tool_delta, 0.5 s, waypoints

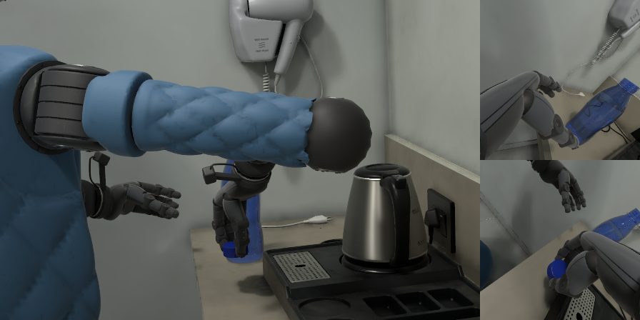R -38 396 1302, 1 100 0, -39 1 92, 34, tips 16 22 123, 26 72 125, 6 74 124, -14 67 121. L -158 361 1477, 92 37 6, 7 0 -100, 91, tips 17 7 123, 28 -100 124, 6 -100 125, -17 -100 121. Camera 483, -1 19 98, 100 7 0

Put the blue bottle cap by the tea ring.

R510489560499502504485t505533488i498480494m500488496r500499500 L488500473500500500501t500499500i500499501m500500500r500500500
